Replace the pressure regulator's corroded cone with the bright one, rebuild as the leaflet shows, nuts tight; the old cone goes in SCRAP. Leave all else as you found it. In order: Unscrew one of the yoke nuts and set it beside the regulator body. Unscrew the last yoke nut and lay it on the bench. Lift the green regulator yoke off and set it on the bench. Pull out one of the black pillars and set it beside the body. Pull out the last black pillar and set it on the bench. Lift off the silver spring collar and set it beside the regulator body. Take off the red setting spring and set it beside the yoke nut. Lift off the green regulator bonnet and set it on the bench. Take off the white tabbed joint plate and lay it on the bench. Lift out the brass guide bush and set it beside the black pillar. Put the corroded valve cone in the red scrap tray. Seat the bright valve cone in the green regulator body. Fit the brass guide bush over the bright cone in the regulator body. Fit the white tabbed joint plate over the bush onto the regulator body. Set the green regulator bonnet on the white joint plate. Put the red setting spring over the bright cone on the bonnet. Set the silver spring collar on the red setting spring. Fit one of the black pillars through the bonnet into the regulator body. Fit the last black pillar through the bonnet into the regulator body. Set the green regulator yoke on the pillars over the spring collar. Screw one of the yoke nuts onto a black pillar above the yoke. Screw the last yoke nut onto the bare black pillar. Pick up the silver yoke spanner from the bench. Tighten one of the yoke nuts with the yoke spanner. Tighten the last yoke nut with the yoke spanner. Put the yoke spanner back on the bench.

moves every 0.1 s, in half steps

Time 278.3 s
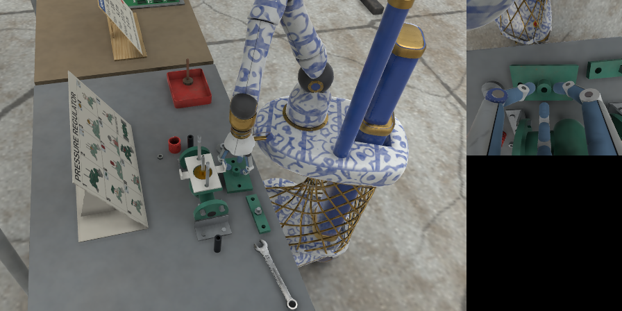C549 R521752459500600500467500406035t500474647i522513646m478513646e542631513

R500532500
R500528500
R500518500
R500508500
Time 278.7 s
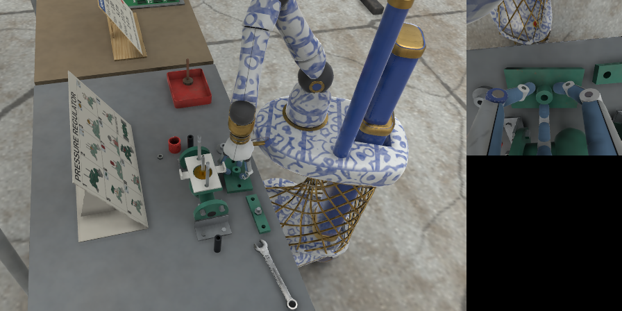C549 R521758459501600500467500406035t500474647i522513646m478513646e537634511

hold
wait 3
Rt500505500i496498500m504498500
hold
Rt500506500m504498500
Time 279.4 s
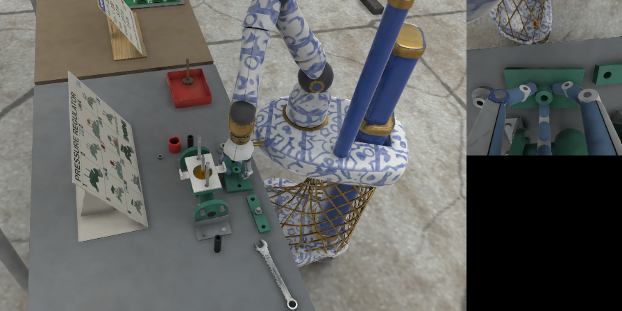C549 R521758459500600500467500406030t500478647i520512646m480512646e537634511

Rt500505500i496498500m504498500
Rt500505500i496498500m504498500
Rt500500499m504498500
Rt500502499i500499500m501499500
Rt500511495i489493494m512493494
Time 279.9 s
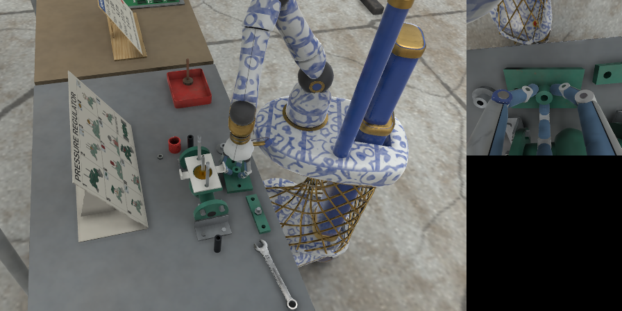C549 R521758459500600500467500406022t500481647i516509646m483510647e537634511

Rt500520490i479488487m522487486
Rt500525486i472484480m528483479
R500494500i473484481m527483480
R502482499t500521489i477486485m524485484
R500460500t500518491i480488488m520487487
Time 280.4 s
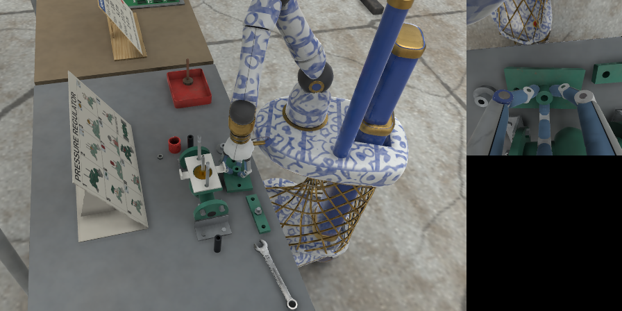C549 R521756459501600500467500406020t500483646i515509646m484510646e538634511

R500434500t500520490i478486486m523486485e543474528
R498412501501500502500t500522488i475485483m526484482e561468530
R499398503t500523487i474484481m527484481
R498380501
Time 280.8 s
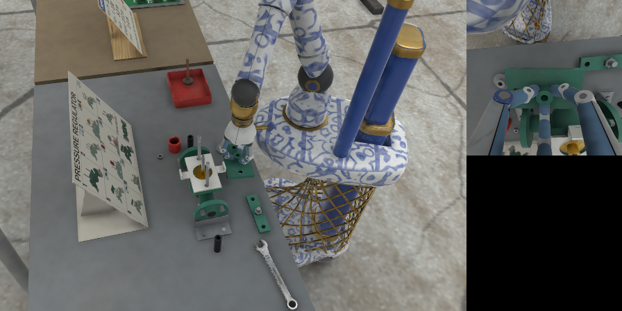C549 R521737459500600500467499406020t500483646i515509646m485510646e550627516

R500378500
R496386495m526483481
R486392490502498499500e551490487
R469398477502494499500e488502508
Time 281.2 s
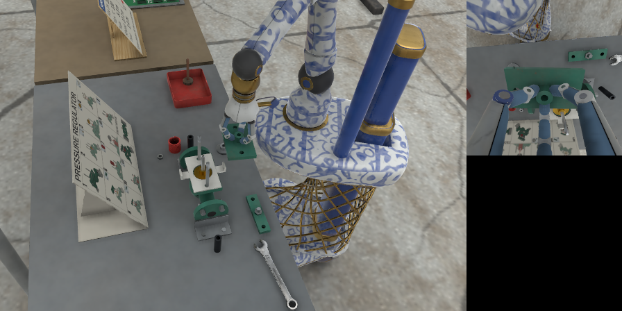C549 R519713457499600500468500405020t500483646i515509646m485509646e569622515

R450406464499494498500e432514518
R435422450498494501500
R424440441498494501500
R424460441500494500500
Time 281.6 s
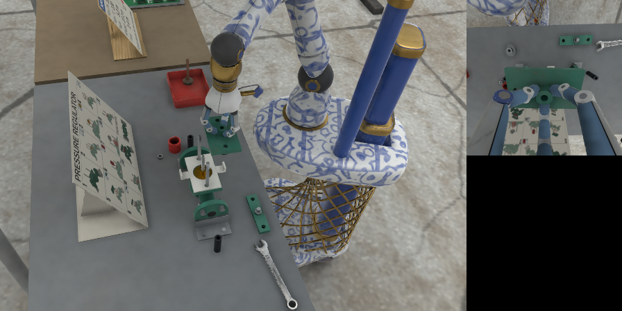C549 R505699447500600500472500404020t500483646i515509646m484509646e551627516

R427480446500496500500
R446498459499498503500
R473512477499498503500
R494514494
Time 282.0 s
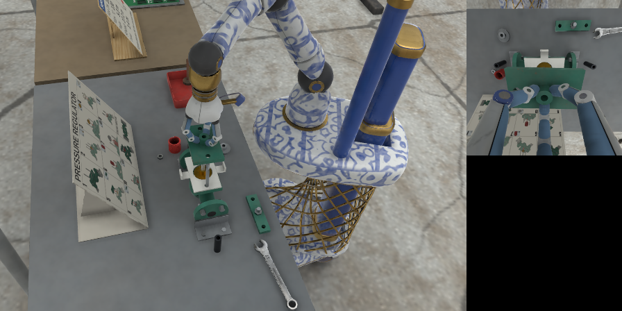C549 R495701439501600500474501403020t500483646i515509646m484509646e537635510

R500506500
hold
R501494502
hold
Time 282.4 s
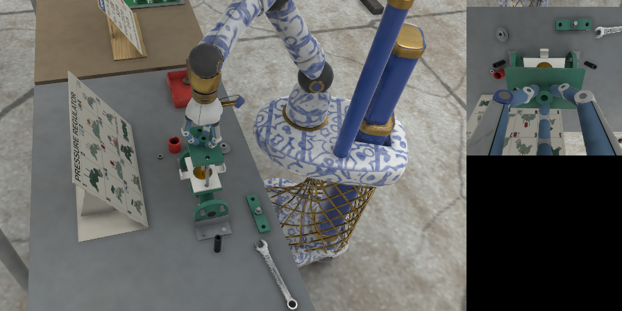C549 R495702439500600500474500403020t500483646i515509646m484509646e536635510

hold
Ri475483481
hold
hold
hold
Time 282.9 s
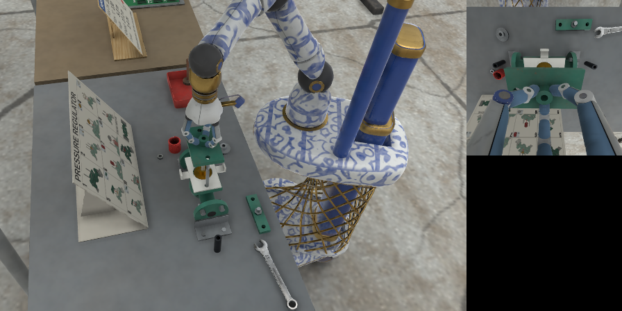C549 R495702439500600500474500403020t500483646i515509646m485509646e536635510

hold
R502496499500498500500
R502498499
R501500502500496500500
R501500502
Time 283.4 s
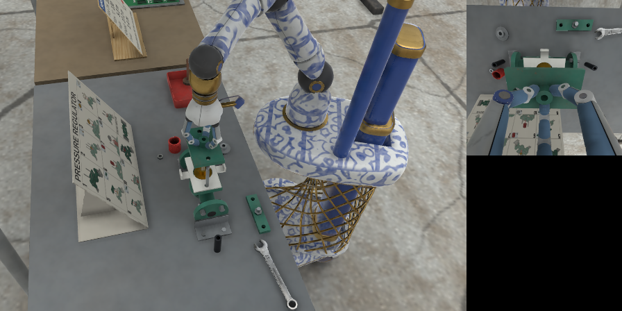C549 R495703439500600500476500403020t500483646i515509646m485509646e536635510

R501502502
R502504499
R500504500
R501504502
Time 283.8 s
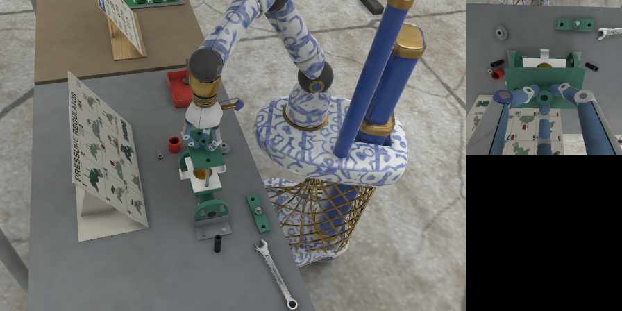C549 R495705439500600500476500403020t500483646i515509646m484509646e536635510

R501504502
R503504501
R502506499
R502506499
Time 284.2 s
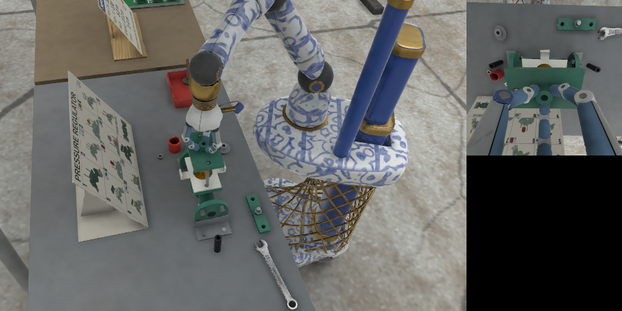C549 R495708439500600500476500403020t500483646i515509646m485509646e535635510

R500504500
R501504502
R501506502
R501506502
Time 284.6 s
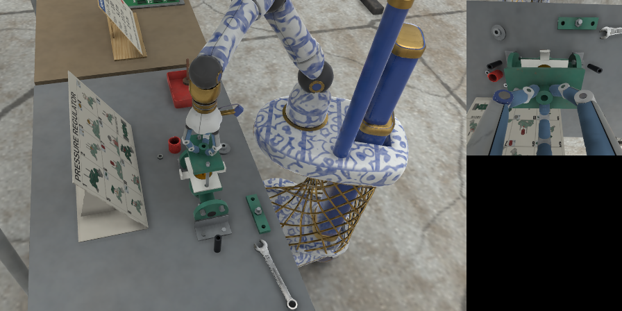C549 R495710439500600500476500403020t500483646i515509646m485509646e535636510

R503504501
R503504501
R500504500
R500504500
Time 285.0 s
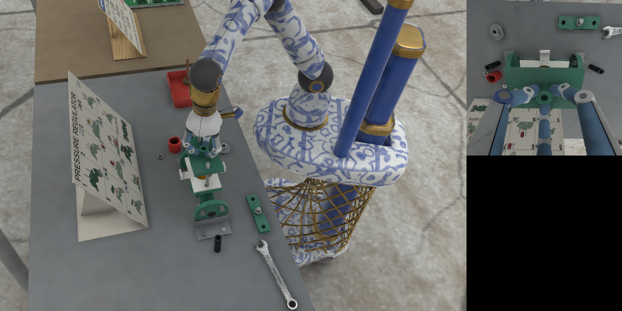C549 R495712439500600500476500403020t500483646i515509646m485509646e534636510

R501500502
hold
hold
hold
hold
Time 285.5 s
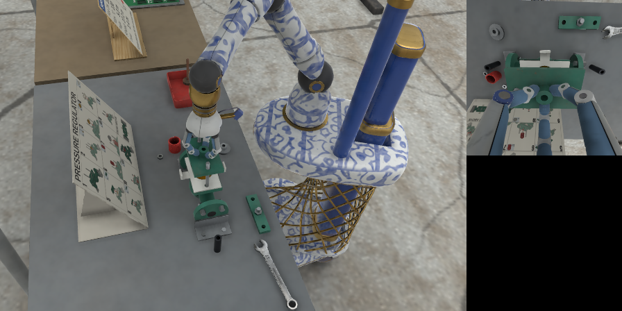C549 R495713440500600500476500403020t500483646i515509646m485509646e534636510

hold
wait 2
R503502501e493504504
R503512501
R500530500
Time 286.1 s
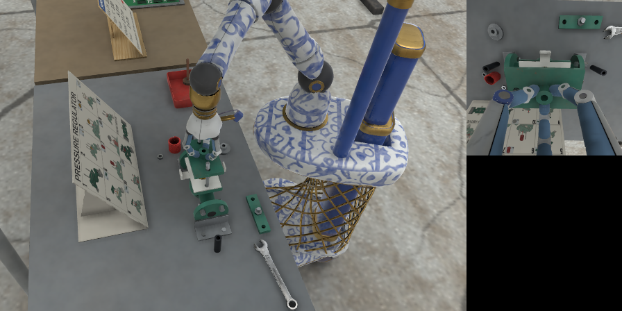C549 R495716440500600500476500403020t500483646i515509646m485509646e533637511

R500546500
R503550501
R503544501
R503530501498500501500
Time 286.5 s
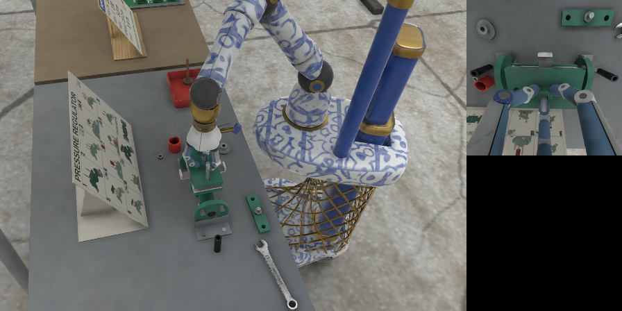C549 R495727439500600500476500403020t500483646i515509646m484509646e530639510

R501518502
Ri475482481m526482481
hold
R502492499
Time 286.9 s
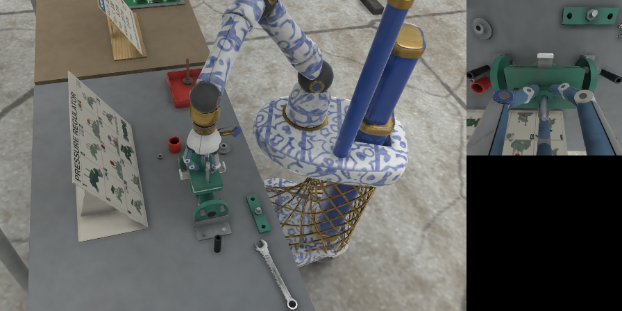C549 R495729440500600500476500403020t500483646i515509646m484509646e529640510

hold
R500498500t500517492i480486487m520487487
Rt500506498i493495497m507495497
R501494502t500499500i501500500m499500500
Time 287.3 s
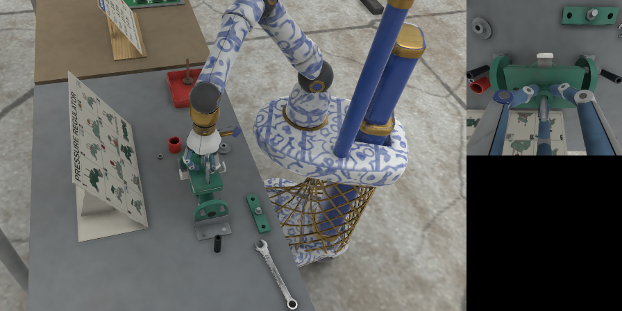C549 R495729439500600500476500403021t500482647i516509646m483509647e529640510

R501492502i501501500m499500500
R501492502t500499499i501501499m499501499
R502488499t500498499i501501499m499501499
R502478499t500494500i505502500m496503500
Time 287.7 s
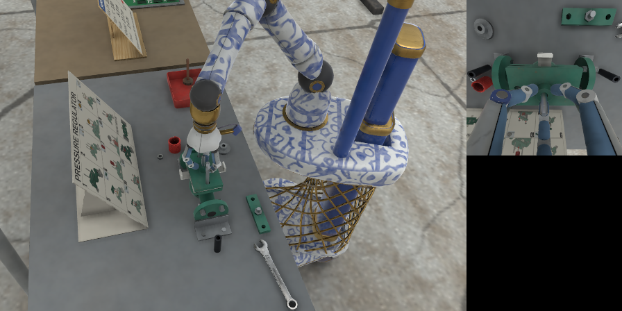C549 R495727439500600500476500403026t500479646i518511646m481511646e529640510

R500454500t500489500i510505500m490506500
R499430503t500487500i511506500m489506500
R499412504t500491500i508505500
R498402507e521484506
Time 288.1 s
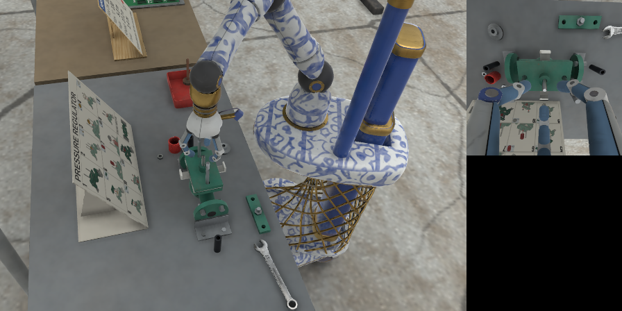C549 R495711440500600499476499403051t500466646i528516646m471516646e534636511

R491398518e520488508
R481402532502500499500e518488511
R472414549
R463432565
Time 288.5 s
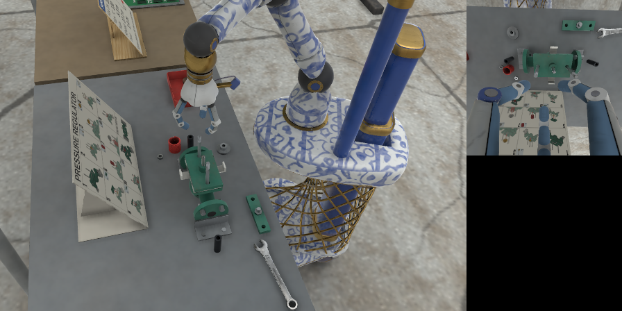C549 R491691448500600499476499403053t500466647i529517646m470517646e538633514

R455460580
R451488588
R451518588502502499500
R456542582
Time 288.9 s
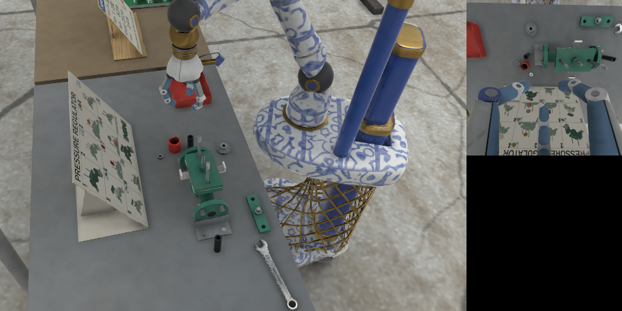C549 R481691466500600500476500403053t500466647i529517646m470517646e540632521

R461562572
R466576564e488514540
R473588551e482518535
R478594541e480518530
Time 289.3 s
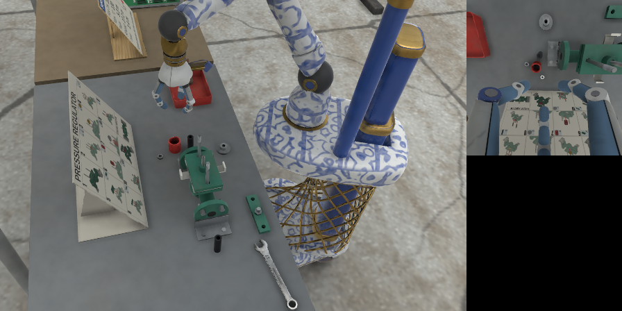C549 R474708479500600500476500403053t500466647i529517646m470517646e537635529

R484596533e477520525
R485600526498502501500
R490602520
R492600513
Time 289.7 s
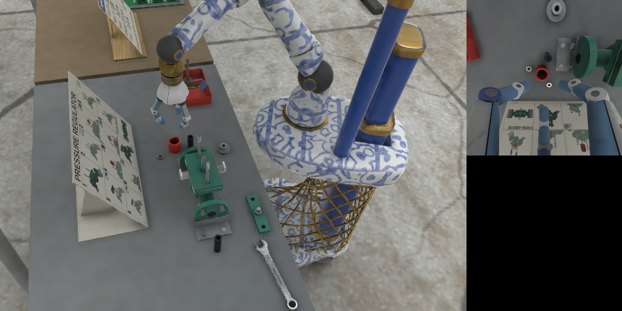C549 R471730484501600499475500403053t500466647i529517646m470517646e531640534

R496592508
R497580505
R501556502
R500532500
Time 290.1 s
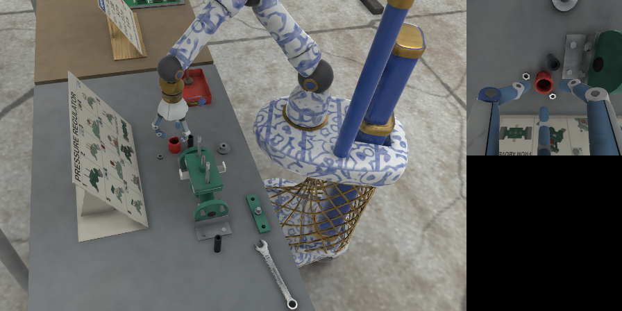C549 R471745485501600500475500403053t500466647i529517646m470517646e525646534

R500514500
hold
hold
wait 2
R500508500
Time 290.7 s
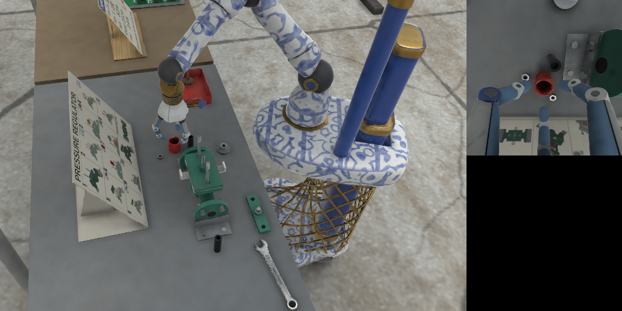C549 R470747485500600500475500403053t500466647i529517646m470517646e525646534

R500520500
R498534501e484518503
R498542501e482520504
R500534500e485516501
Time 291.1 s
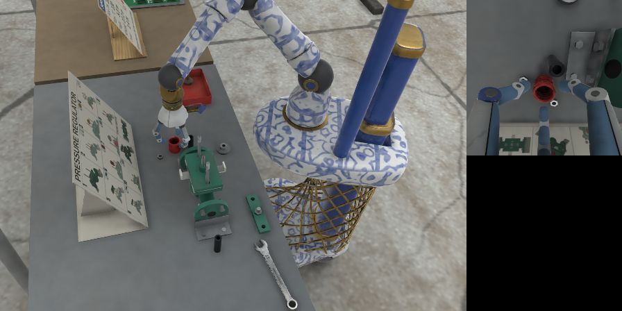C549 R470753485500600500475500403053t500466647i529517646m470517646e522649534

R502522499
R500510500
hold
hold
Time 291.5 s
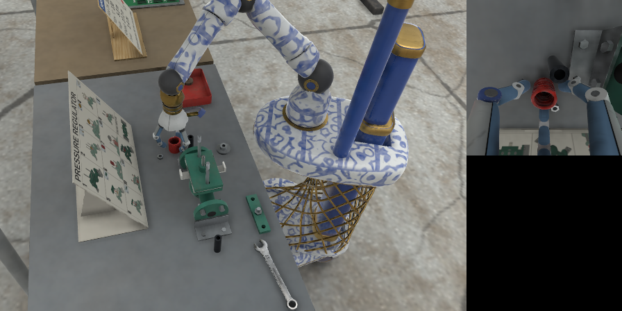C549 R470756485500600500475500403053t500466647i529517646m470517646e520651534

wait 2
Rt500505500i497498500m504498500
hold
Rt500505500i497498501
Rt500505500i497498500m504498500
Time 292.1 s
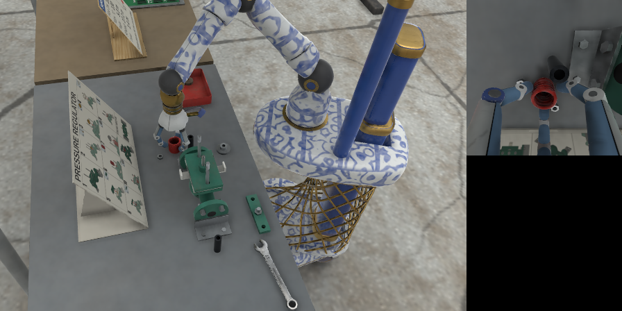C549 R470756485500600500475500403044t500471647i527515646m474515646e520651534

Rt500505500i497498500
Rt500505500i496498500m504498500
Rt500499500i496498500m504498500
Ri496498500m499500500
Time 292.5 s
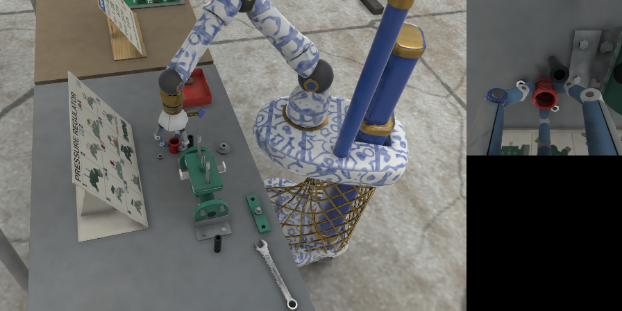C549 R470756485500600500475500403038t500473647i523514647m476514647e520651534

Rt500503499i498499499m502499499
Rt500508498i494497498m506496498
R501494502t500506498i496498498m505497498
R500484500i496497498
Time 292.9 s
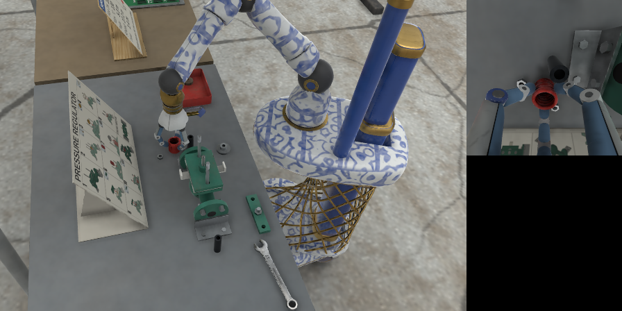C549 R470755485500600500475500403037t500475646i522514646m476514646e521651534

R502462499t500504499m505497498
R502438499
R503416497
R504402492t500505498i495497498m506497498
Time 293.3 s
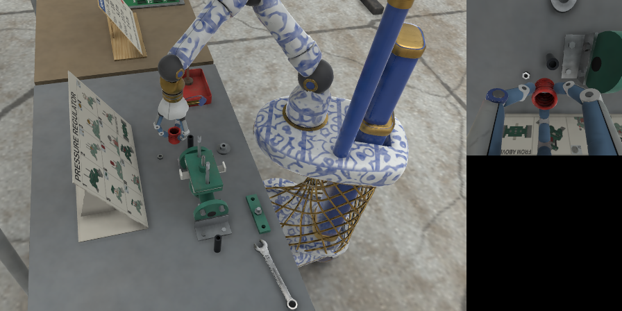C549 R471741485500600500475499403037t500475647i522513646m476514646e526645534

R508396485t500506498i494497498m507496498
R511396477e534470489
R517398469502500499500i494496498e531472485
R522402463e528474478
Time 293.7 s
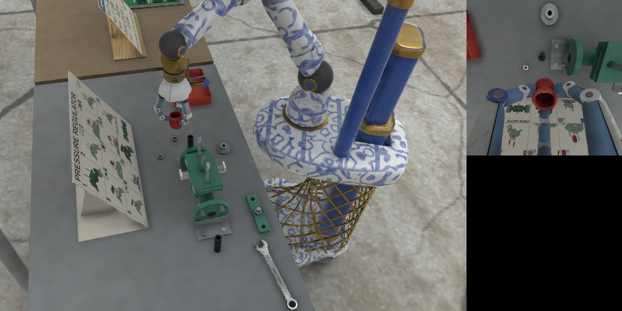C549 R474719479500600500475500403036t500475647i522513646m477514646e534638532

R527408453e525478473
R532414443
R535424434
R541436425
